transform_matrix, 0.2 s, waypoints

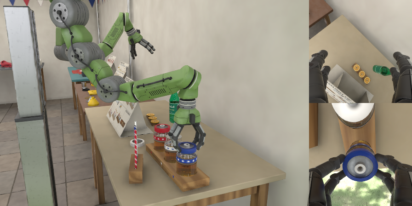R 445 -502 137, 0 0 -100, 100 -5 0, 56, tips 19 -36 146, 18 35 146, -18 36 146, -18 -37 146. L 551 381 415, 51 13 -85, 63 -73 26, 126, tips 18 74 147, 18 -74 147, -18 -74 147, -18 74 147. Base. Camera 34 -1336 543, 31 92 -25, 94 -33 -1
right matrix: 0.046 0.999 0.000 0.445 0.999 -0.046 -0.003 -0.502 -0.003 0.000 -1.000 0.137; gripper: 0.056; thumb: 0.019 -0.036 0.146; index: 0.018 0.035 0.146; middle: -0.018 0.036 0.146; ring: -0.018 -0.037 0.146
left matrix: 0.587 0.626 0.513 0.551 0.666 -0.734 0.133 0.381 0.460 0.263 -0.848 0.415; gripper: 0.126; thumb: 0.018 0.074 0.147; index: 0.018 -0.074 0.147; middle: -0.018 -0.074 0.147; ring: -0.018 0.074 0.147
base: 0.000 0.000 0.000

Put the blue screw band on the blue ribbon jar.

right matrix: 0.479 0.878 -0.002 0.444 0.878 -0.479 -0.002 -0.502 -0.003 -0.001 -1.000 0.135; gripper: 0.041; thumb: 0.019 -0.012 0.140; index: 0.020 -0.002 0.134; middle: -0.016 -0.001 0.134; ring: -0.016 0.001 0.134
left matrix: 0.587 0.626 0.512 0.551 0.667 -0.733 0.132 0.381 0.458 0.264 -0.849 0.415
